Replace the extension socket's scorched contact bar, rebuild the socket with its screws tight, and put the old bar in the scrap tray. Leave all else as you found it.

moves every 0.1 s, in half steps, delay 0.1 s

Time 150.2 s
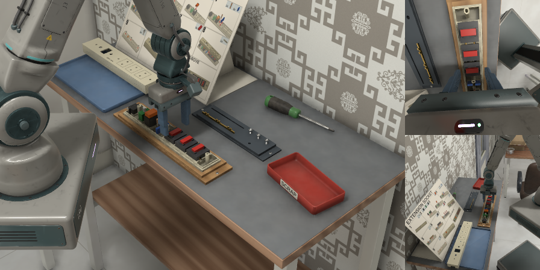C537 R484722560500600500425500434053e455584530

hold
R500514503
R500528503
R500532503
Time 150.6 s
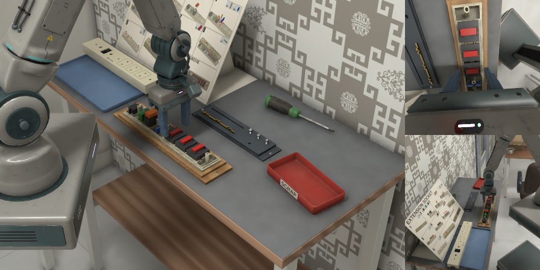C537 R484725561500600500425500434053e457586532

R500524500
R500512500
hold
hold
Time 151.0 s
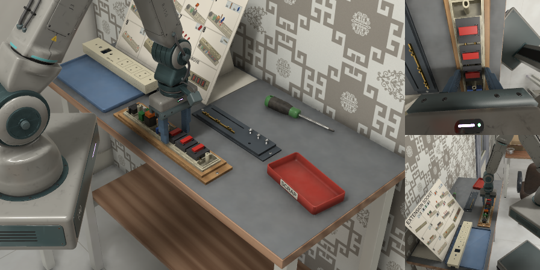C537 R484728561500600500425500434053e459588535

hold
R500500500500500500483
hold
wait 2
R501496502e503496490
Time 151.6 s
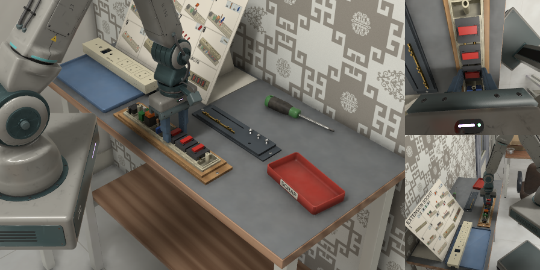C537 R484728561500600500425500434039e459588535

R501488502
R503480500502500499500
R500476500
R492470506
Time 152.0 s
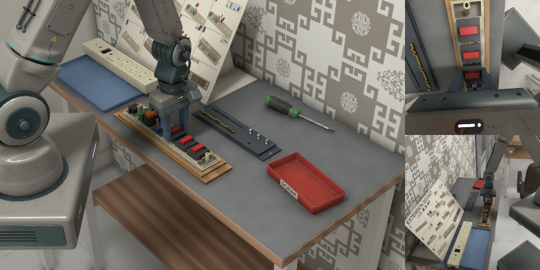C537 R484725561500600500425500434039e458586532

R483460517
R466460539
R448474561
R434488576
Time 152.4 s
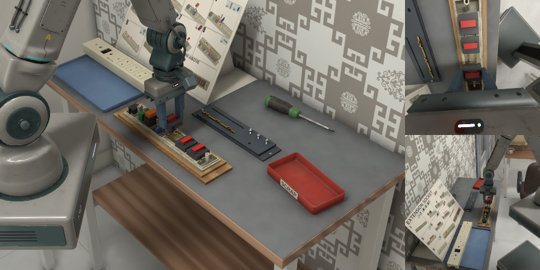C537 R480718565500600501425501434039e452583531

R427496581
R426498582
R429500582
R429500582
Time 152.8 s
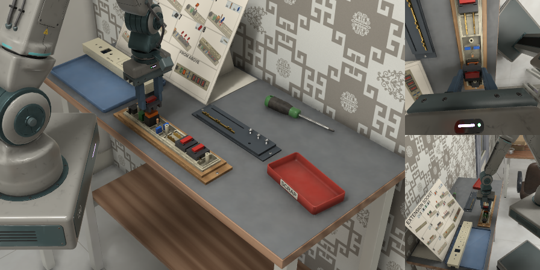C537 R466717582500600500425500434039e444583540

R429500582
R427500581
R427500581
R427500581
